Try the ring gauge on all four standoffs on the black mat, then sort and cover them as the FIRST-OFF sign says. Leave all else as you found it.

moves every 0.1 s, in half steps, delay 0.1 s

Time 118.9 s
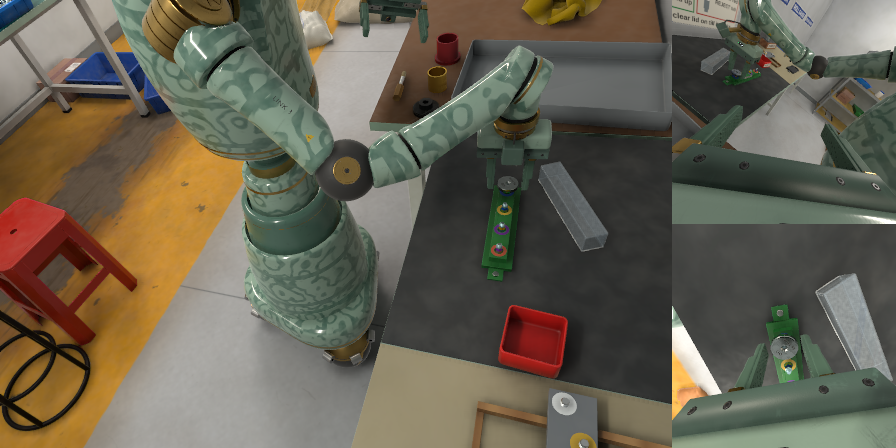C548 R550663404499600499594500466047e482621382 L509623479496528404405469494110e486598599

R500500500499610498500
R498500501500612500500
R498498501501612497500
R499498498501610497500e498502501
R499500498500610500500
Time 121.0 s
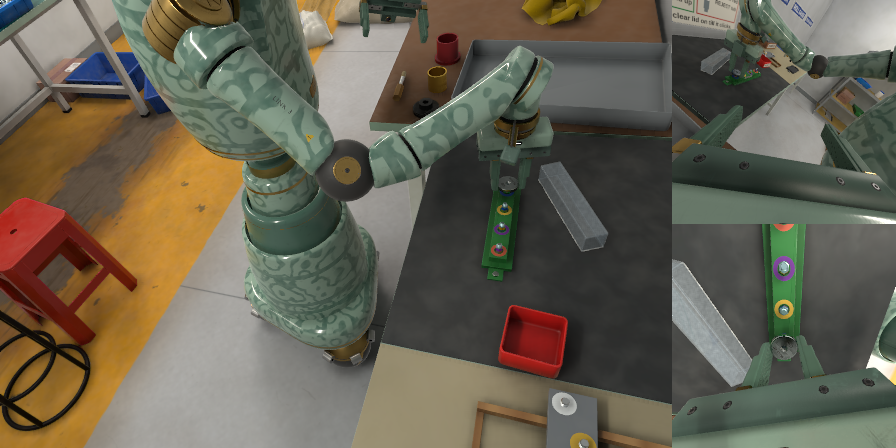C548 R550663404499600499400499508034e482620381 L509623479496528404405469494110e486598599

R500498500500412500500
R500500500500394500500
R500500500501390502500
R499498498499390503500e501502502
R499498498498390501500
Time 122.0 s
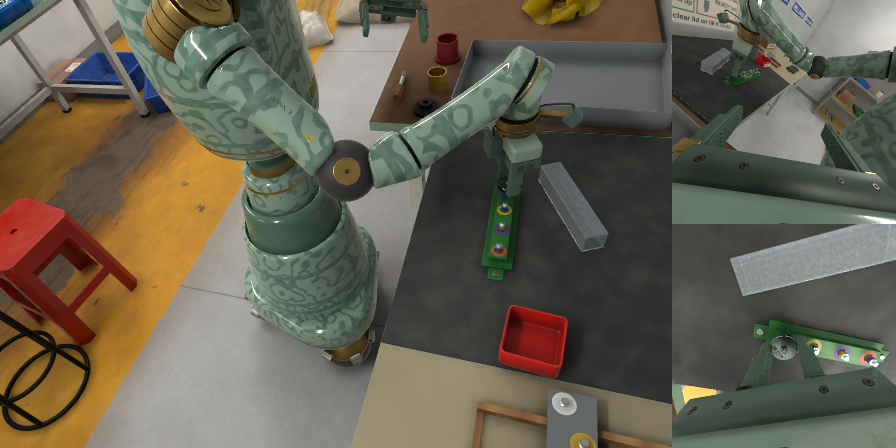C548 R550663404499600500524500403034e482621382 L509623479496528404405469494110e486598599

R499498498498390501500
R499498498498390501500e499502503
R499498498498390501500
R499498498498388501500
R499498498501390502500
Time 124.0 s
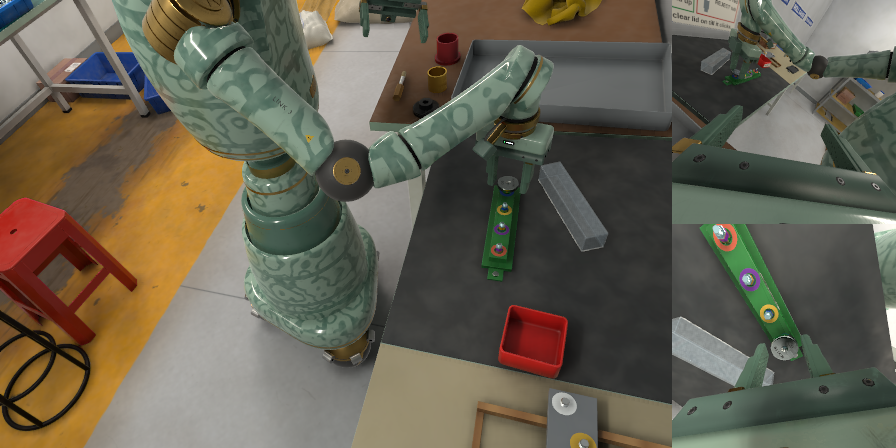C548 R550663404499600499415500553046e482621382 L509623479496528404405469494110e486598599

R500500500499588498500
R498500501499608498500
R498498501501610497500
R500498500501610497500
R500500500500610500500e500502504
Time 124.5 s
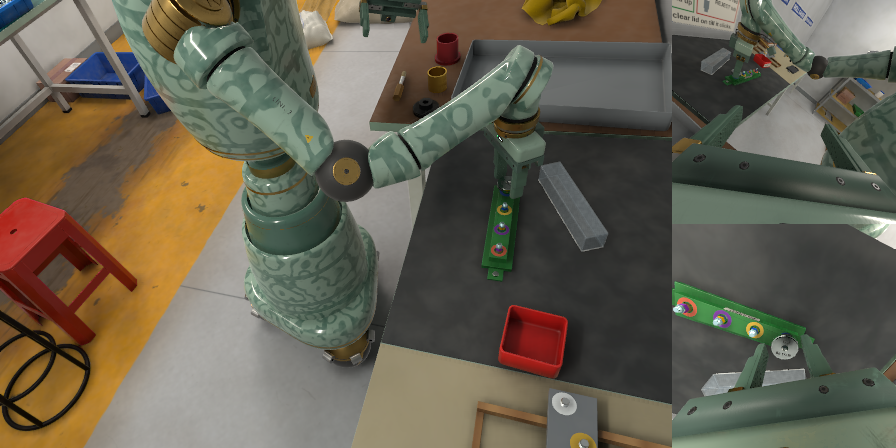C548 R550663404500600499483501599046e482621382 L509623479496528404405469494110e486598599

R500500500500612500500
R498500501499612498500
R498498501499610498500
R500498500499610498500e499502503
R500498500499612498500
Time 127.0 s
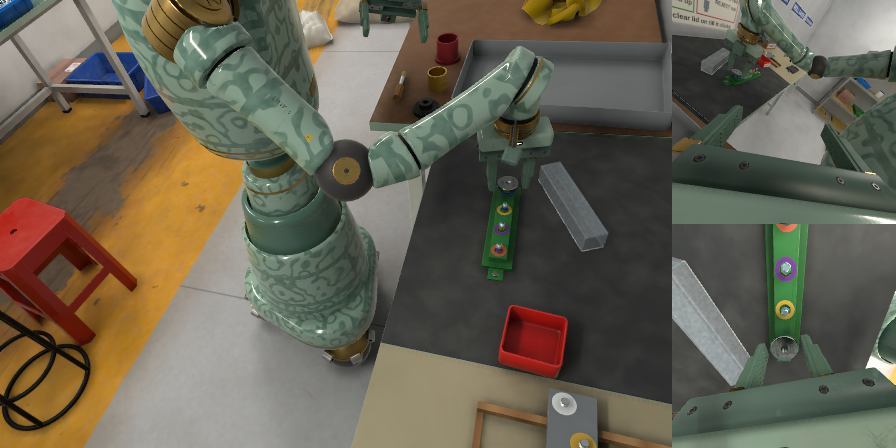C548 R550663404500600499400500508046e482620382 L509623479496528404405469494110e486598599

R500498500
R500498500500500500478
R500498500500498500500
R500500500500490500500
R498500501500452500500
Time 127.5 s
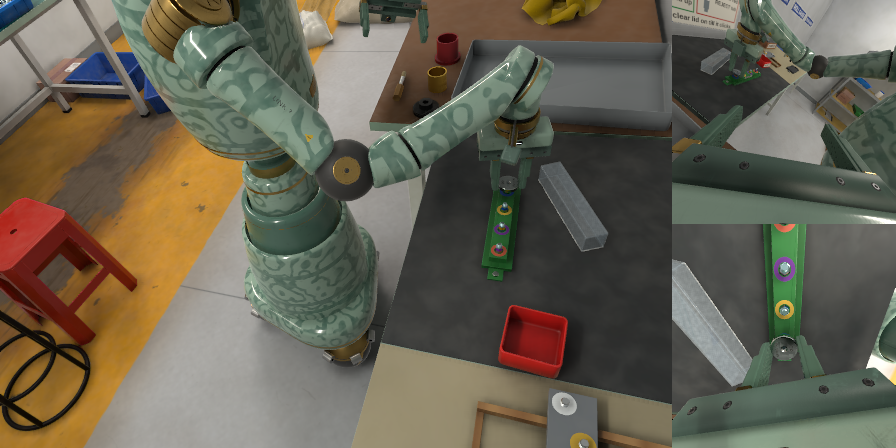C548 R550663404500600499400500508035e482620382 L509623479496528404405469494110e486598599

R498498501500412500500
R498498501501392502500
R497498499499390503500e502502503
R497498499499390503500
R497500499499390503500
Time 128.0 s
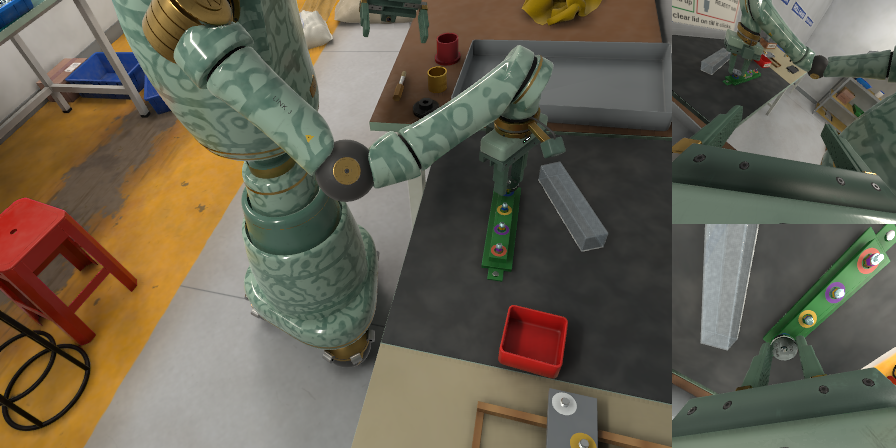C548 R550663404500600499428499430035e482620381 L510623479496528404405469494110e486598599

R497500499499388503500
R497500499499390503500e500502504
R498498497499390503500
R498498497499388503500
R498498497499390503500
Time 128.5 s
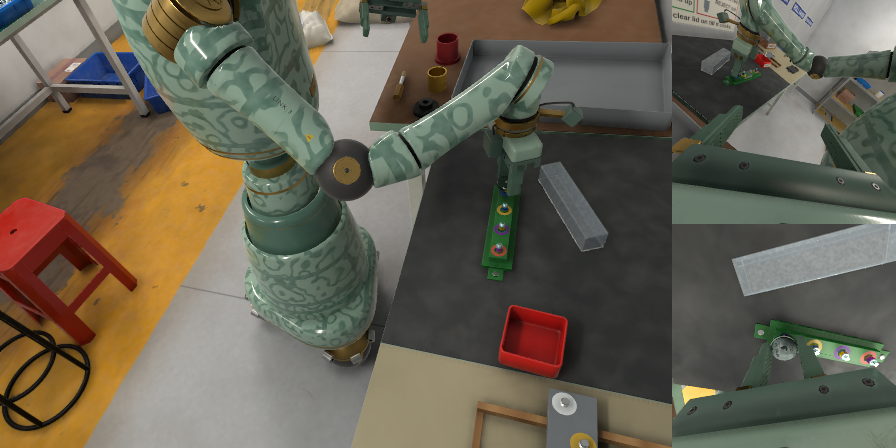C548 R550663405500600500524500403035e482621382 L510623479496528404405469494110e486598599

R498498497498390501500e499504503
R498498497498390501500
R498500497498388501500
R500498496498388501500
R500498496498390501500e499502503
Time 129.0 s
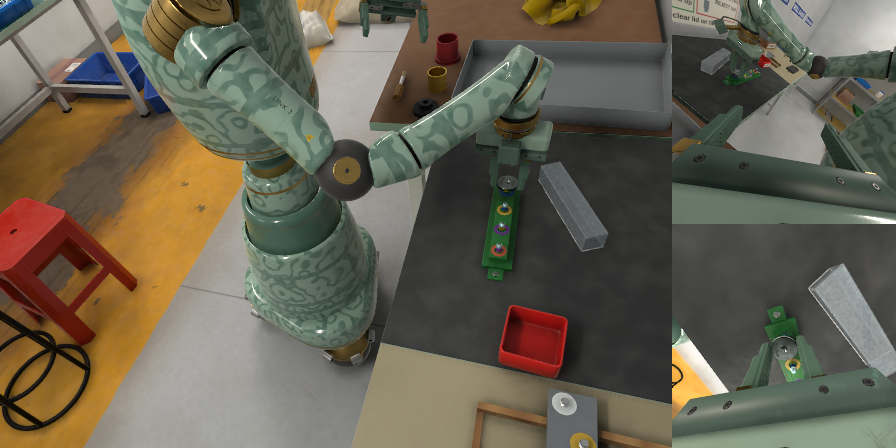C548 R550663405499600500596501472035e482621382 L509623479496528404405469494110e486598599

R500498496498390501500
R500498496498390501500
R500498496500390500500
R501498497500388500500e499502503
R501498497500388500500
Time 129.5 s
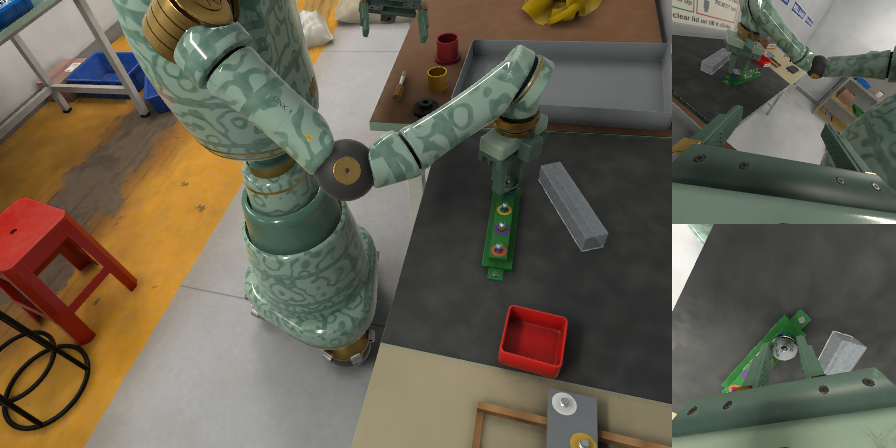C548 R550663404499600500573501568035e482620382 L509623479496528404405469494110e486598599

R501498497500390500500
R501498497500390500500
R502498499500390500500e499504503
R502498499500390500500
R502498499500390500500
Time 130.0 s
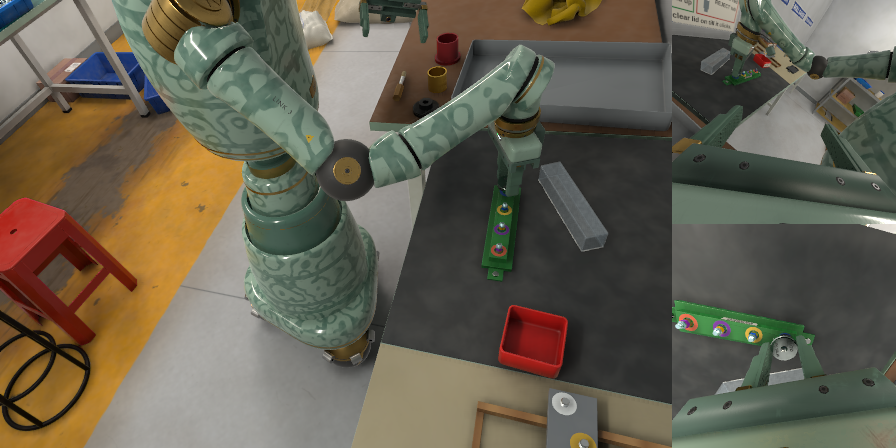C548 R550663404499600499478500598035e482621382 L509623479496528404405469494110e486598599

R500498500500390500500
R500498500500396500512e498502504
R500500500500436500500
R498500501502486499500
R498500501502544499500
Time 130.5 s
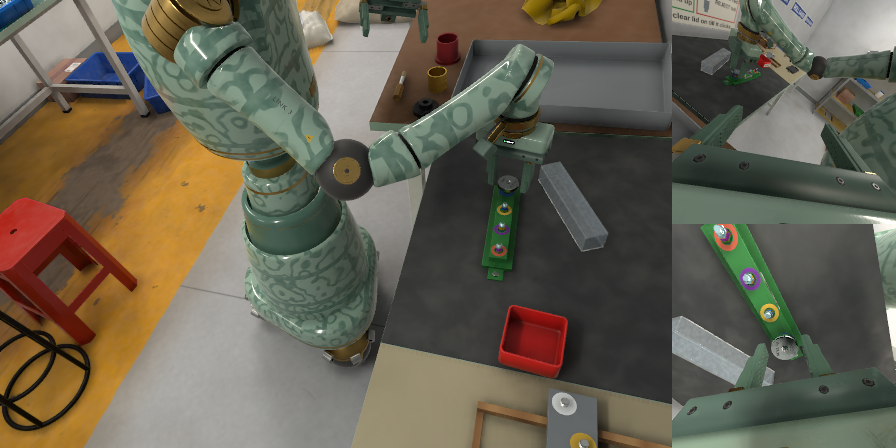C548 R550663404500600499415500553047e482621383 L509623479496528404405469494110e486598599

R500500500500588500500
R500500500500608500500
R498498501499610498500e500502500
R498498501499610498500
R500500500499612498500
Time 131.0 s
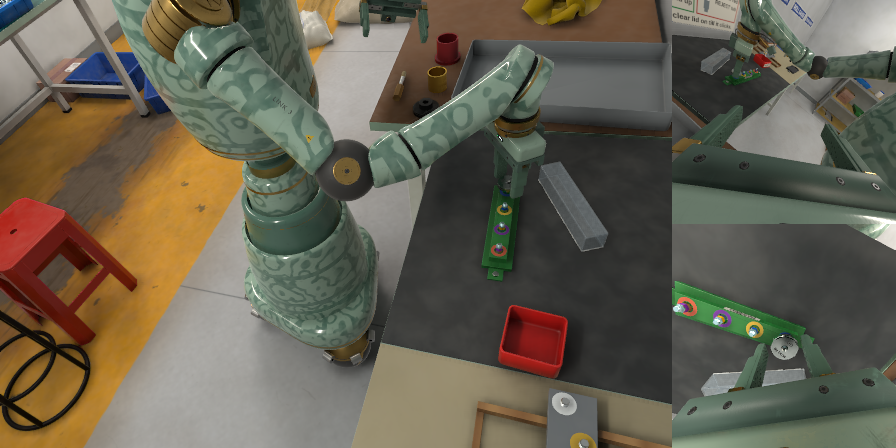C548 R550663404499600499483501599047e482621382 L509623479496528404405469494110e486598599

R499498498499612498500
R499498498499610498500e499502503
R500498500499610498500
R498500501502610499500
R498500501502610499500
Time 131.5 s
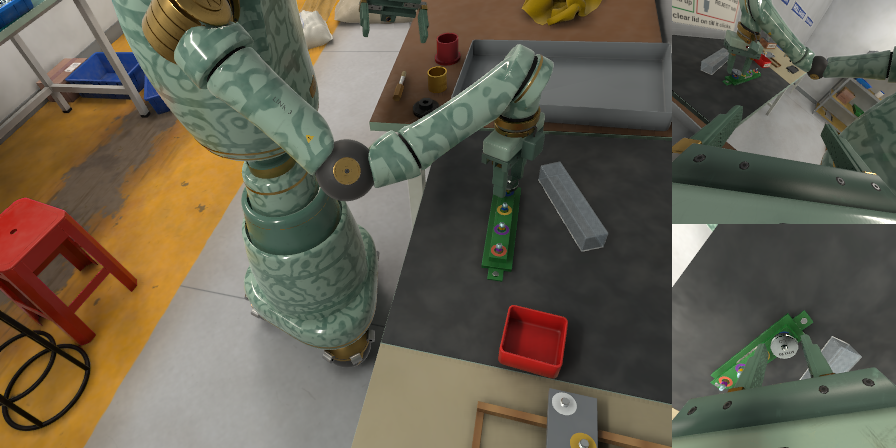C548 R550663404500600499570501572047e482621382 L509623479496528404405469494110e486598599

R500500500499612498500
R500498500499612498500e500502504
R500498500500610500500
R498500501500610500500
R499500498499612498500
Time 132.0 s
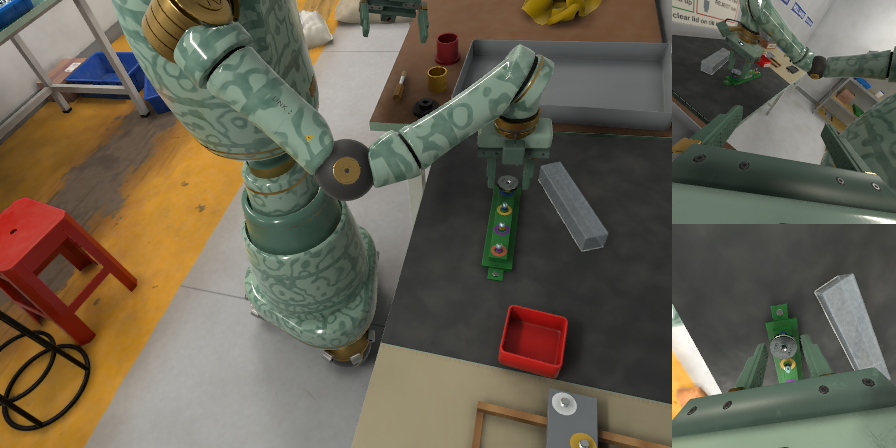C548 R550663404499600499594500467047e482621382 L509623479496528404405469494110e486598599

R499498498499610498500
R500498500499610498500e499502503
R498500501500612500500
R498500501502612499500
R500498500501610497500
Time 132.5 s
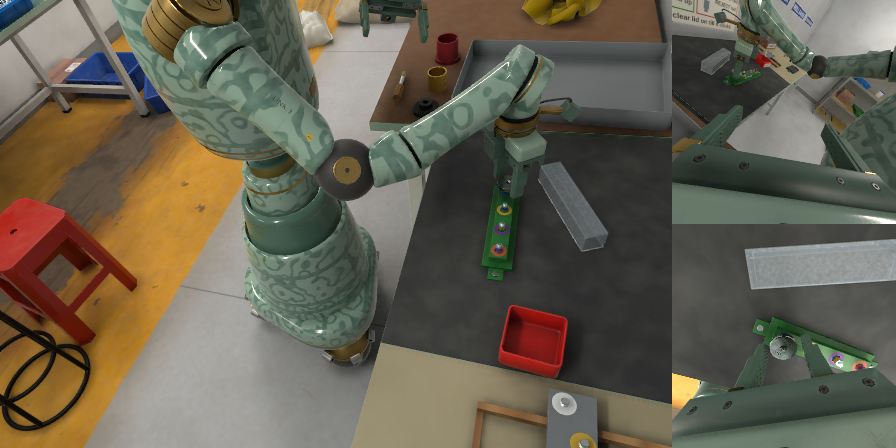C548 R550663404499600499519499402047e482620382 L509623479496528404405469494110e486598599

R500500500499610498500
R500500500499610498500e499502503
R499498498499612498500
R498498501502610499500
R498498501502610499500
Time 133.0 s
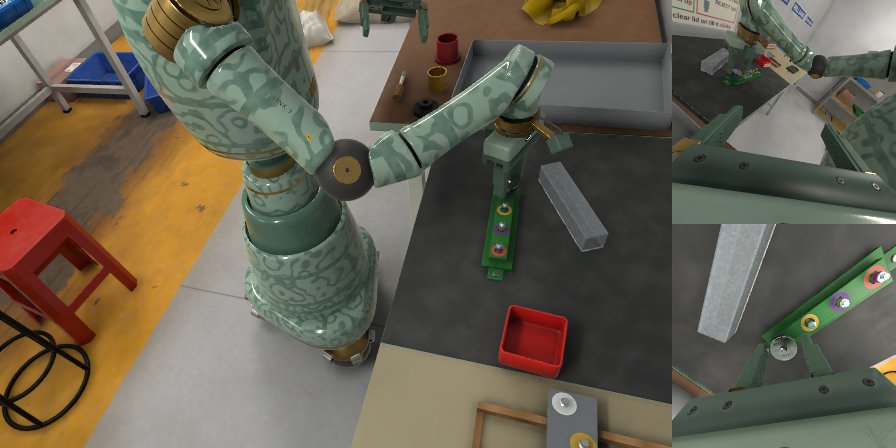C548 R550663404500600499425499434047e482620381 L509623479496528404405469494110e486598599

R500500500499612498500e501502502
R500500500499604498500
R498500501500564500500
R497498499500524500500
hold
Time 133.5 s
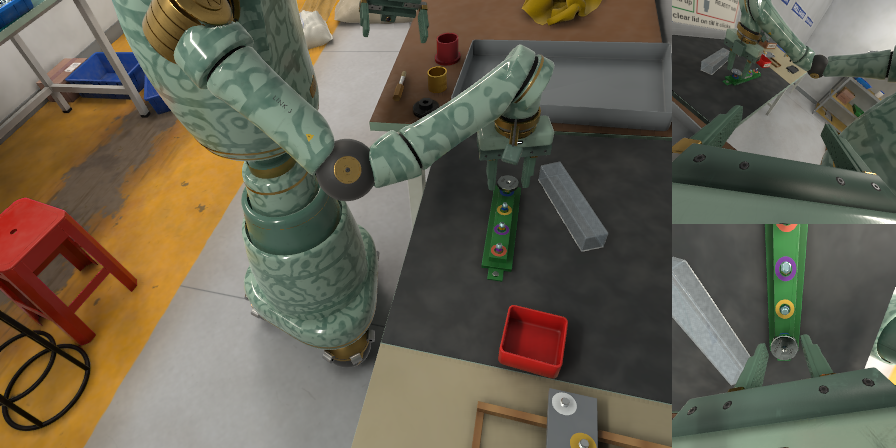C548 R550663404499600499400499507047e483620381 L509623479496528404405469494110e486598599

hold
hold
R500498500500498500478
hold
R498500501500490500500
R498500501500452500500
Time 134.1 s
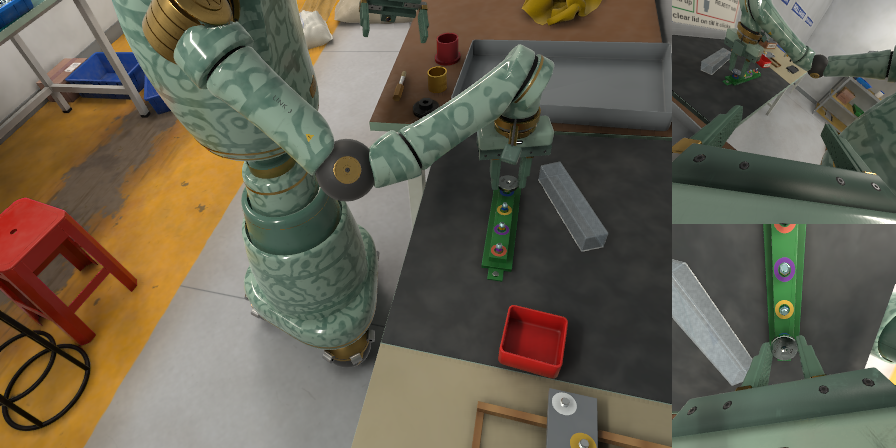C548 R550663404499600499400499507035e482620381 L509623479496528404405469494110e486598599

R498500501500412500500
R500500500501394502500e500504504
R498500501501390502500
R498498501501390502500
R498498501499390503500
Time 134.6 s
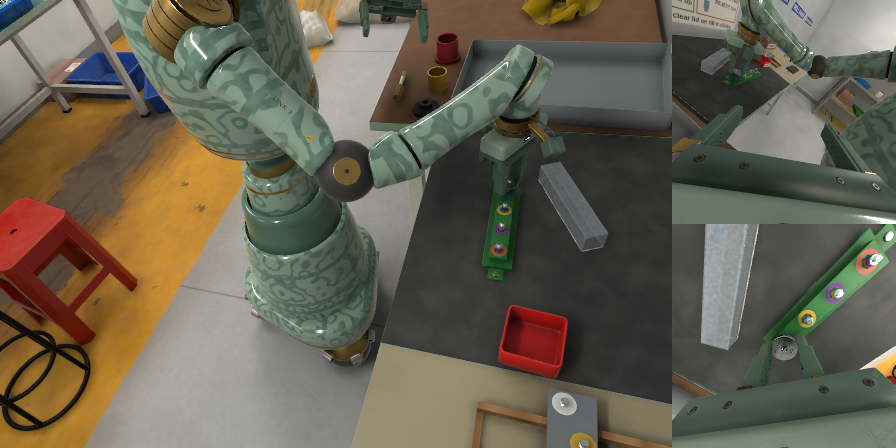C548 R550663404500600499429500430034e482620381 L510623479496528404405469494110e486598599

R497498499499388503500e501502506
R497498499499388503500
R497500499499390503500
R497500499499390503500
R497498499499388503500e499502503
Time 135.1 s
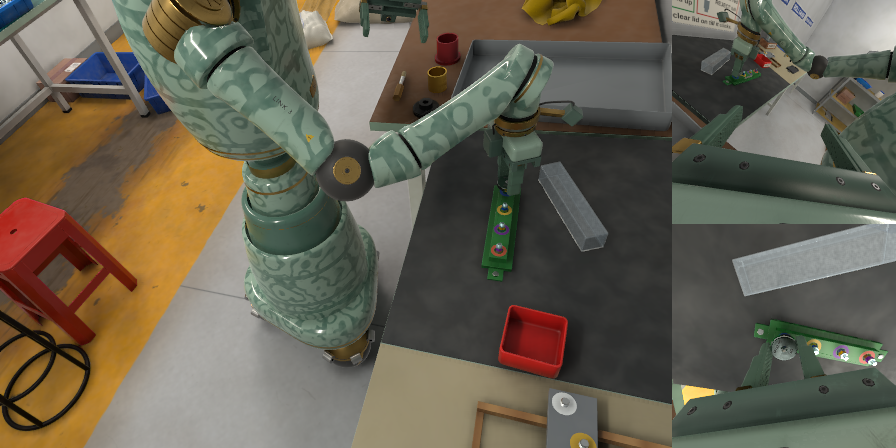C548 R550662404500600499524499403034e482621382 L509623479496528404405469494110e486598599

R496498498499388503500
R496498498499388503500
R498498497499390503500
R498498497498390501500e500502504
R498498497498390501500
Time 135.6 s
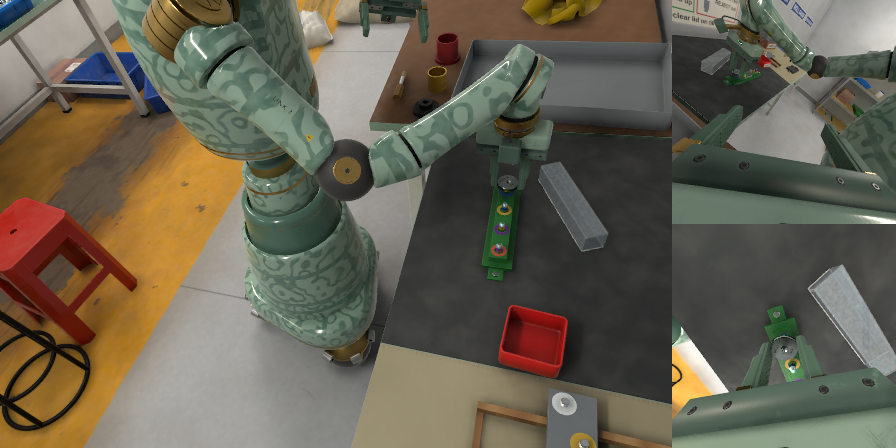C548 R550662405500600500596500472034e482620382 L509623479496528404405469494110e486598599

R498498497498388501500
R500498496498388501500
R500498496498390501500e501502502
R500496496498390501500
R501496497498390501500
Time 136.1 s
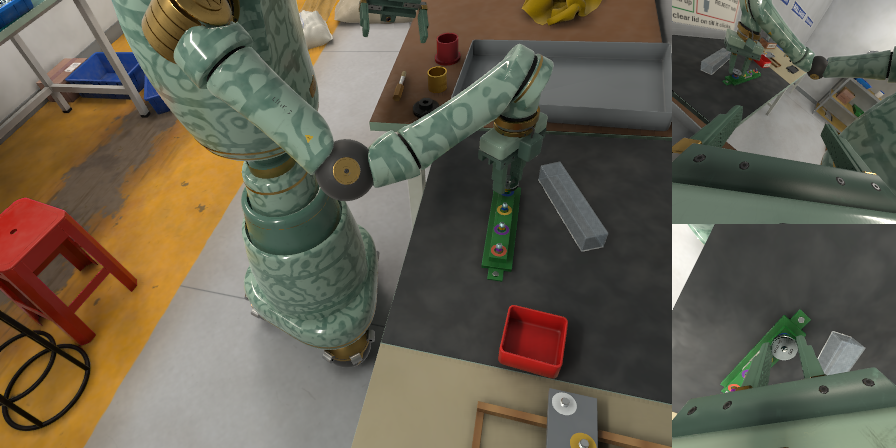C548 R550662405499600500573501569034e482621382 L509623479496528404405469494110e486598599

R501496497500388500500
R501496497500388500500e499502503
R500498500500390500500
R500498500500390500500
R500498500501388502500e499502503
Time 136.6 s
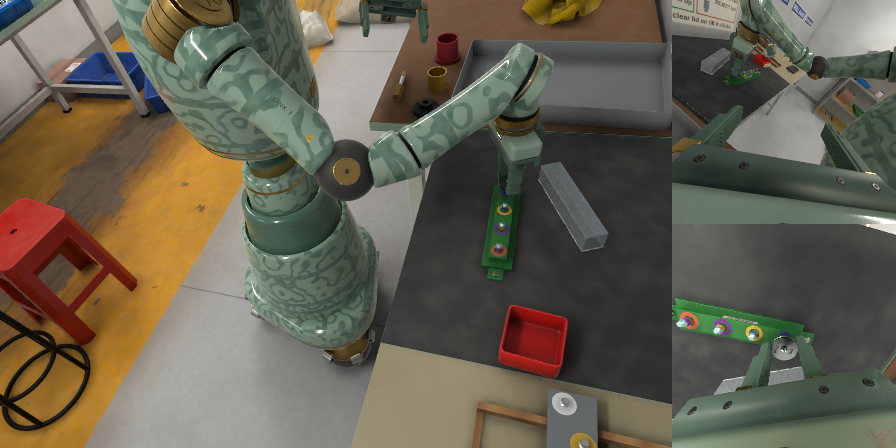C548 R550662404500600499478501597034e482621382 L509623479496528404405469494110e486598599

R500498500501388502500
R498498501501398502500
R497498499500436500500
R499498498500476500500
R500498500
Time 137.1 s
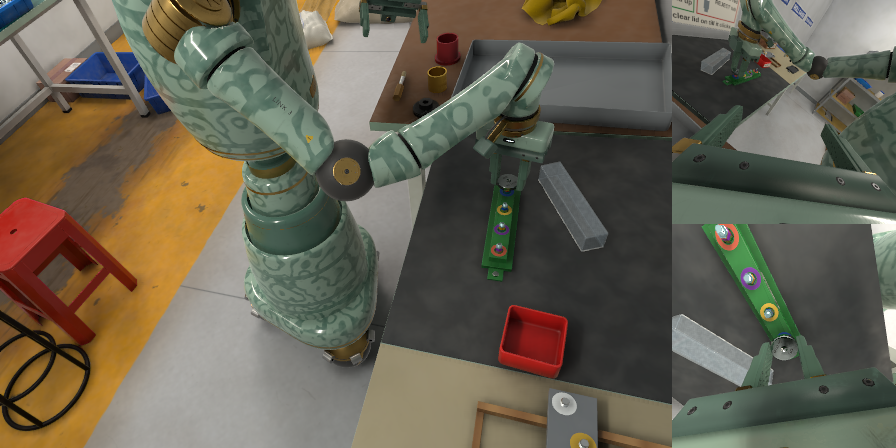C548 R550662404499600499415500552034e482621382 L509623479496528404405469494110e486598599

hold
hold
hold
R498492501
R499484498
R496482489500504500500
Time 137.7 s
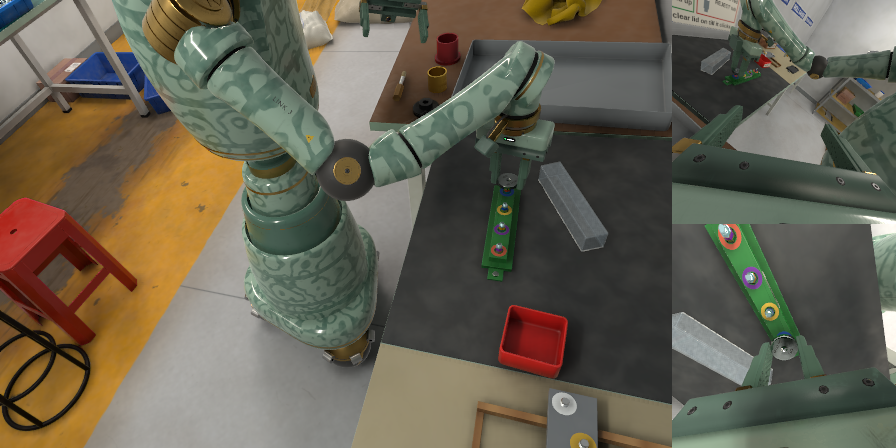C548 R550661404499600499414500551034e482621382 L509623479496528404405469494110e486598599

R490486475500510500500
R487492466500512500500
R488498463500514500500e484502484
R489502469500512500500
R490504475500510500500
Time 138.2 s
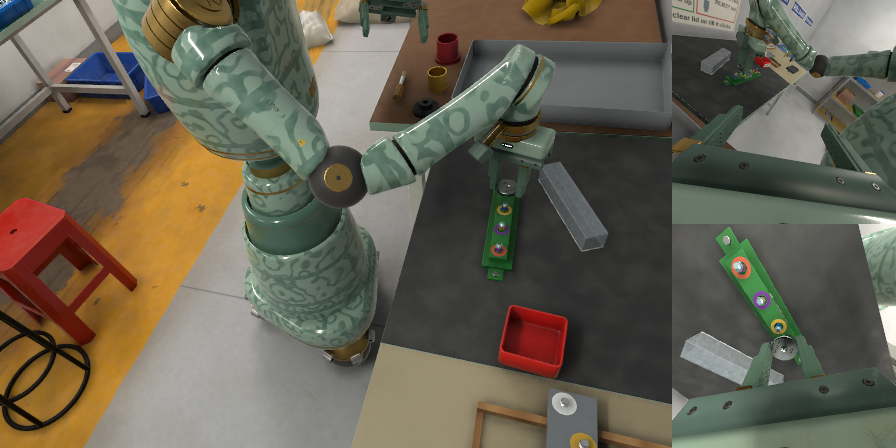C548 R547659397499600499419500559034e480620378 L509623479496528404405469494110e486598599

R494504482
R497504490499504498500
R498502497
hold
hold
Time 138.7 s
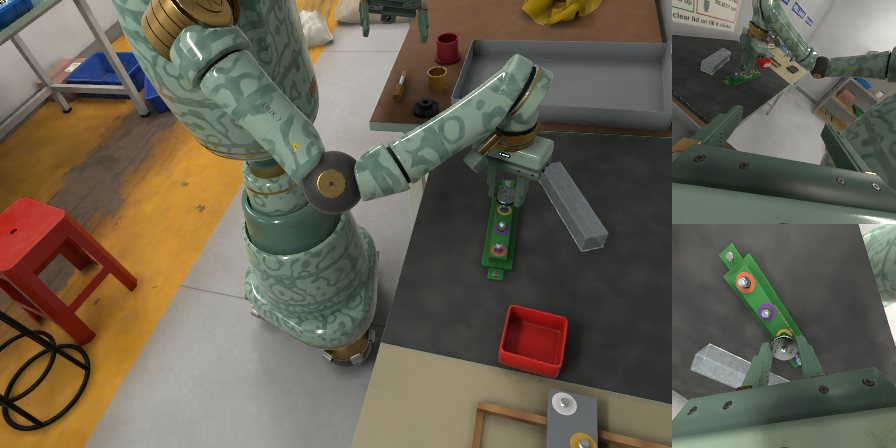C548 R546660394500600499422501562034e478620376 L509623479496528404405469494110e486598599

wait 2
R497502499501500502500
R496506498504500502500
R499508498
R499510498
R498508501
R498506501
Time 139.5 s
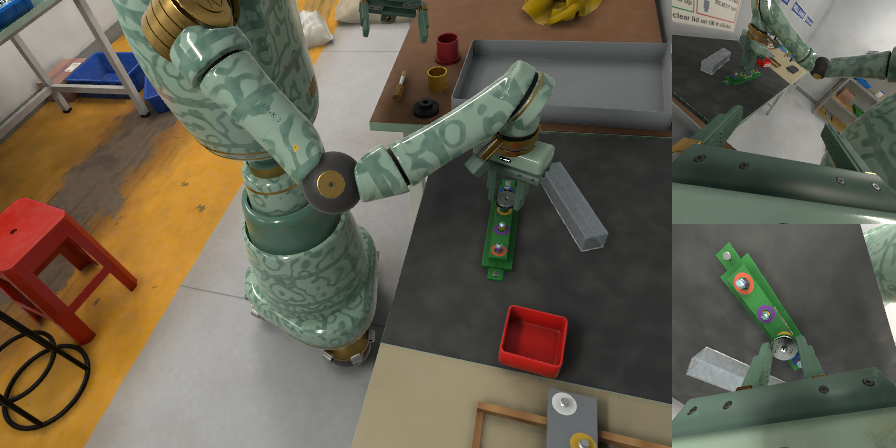C548 R546662393499600501422499562034e477621376 L509623479496528404405469494110e486598599

R500504500
R500504500
hold
hold
hold
R500504500500524500500
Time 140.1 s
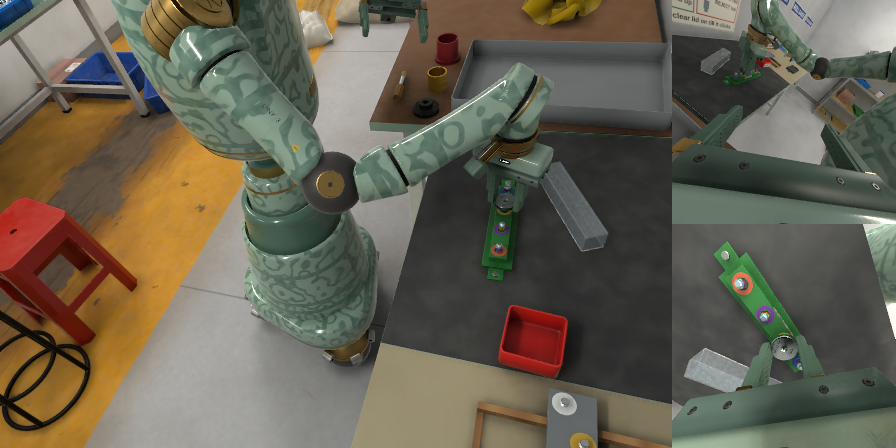C548 R546662393499600501422499562034e477621376 L509623479496528404405469494110e486598599

R500506500500568500500
R499506498500600500500
R500506500498610501500
R500508500498610501500
R499506498498610501500
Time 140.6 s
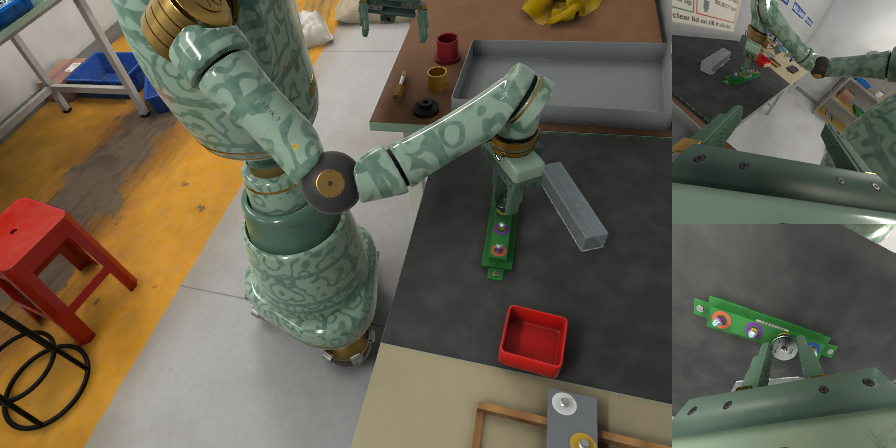C548 R546662393499600501484499599034e477620375 L509623479496528404405469494110e486598599

R499506498500612500500
R499508498498612501500
R499508498498612501500
R499508498498610501500
R501506497498594501500
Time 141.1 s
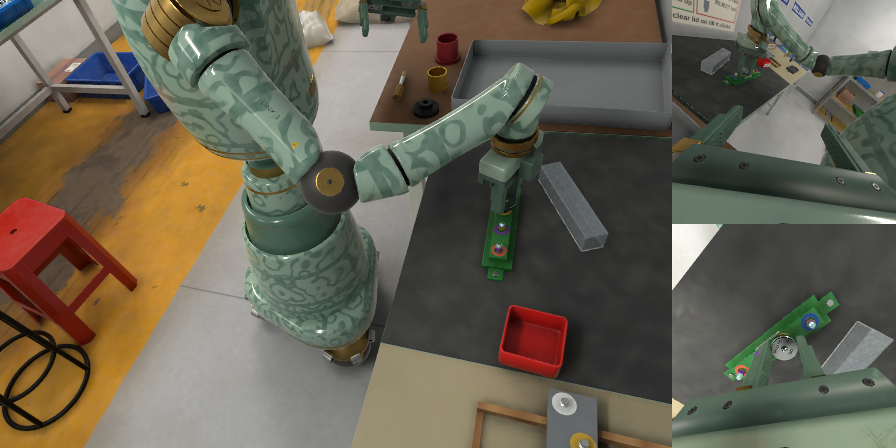C548 R546662394499600501576500565034e477619374 L509623479496528404405469494110e486598599

R501508497498566501500
R500508496498546501500
R498508497498538501500
R498508497498538501500
R498508497498538501500
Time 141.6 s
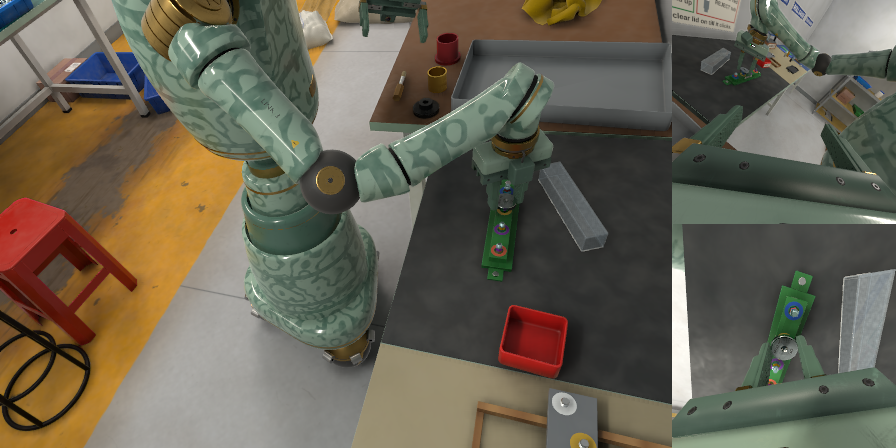C548 R546662394499600501598501520034e478618373 L509623479496528404405469494110e486598599

R498508497498554501500
R498508497498582501500
R498508497498602501500
R498508497498610501500
R498508497498612501500
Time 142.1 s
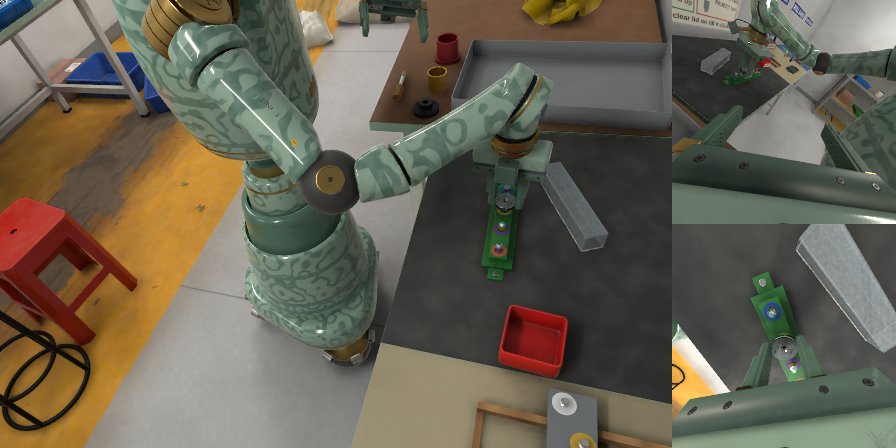C548 R546663394500600501591501458034e478617372 L509623479496528404405469494110e486598599

R496508498499610503500
R496508498499594503500
R496508498499566503500
R496508498499544503500
R496508498501538502500
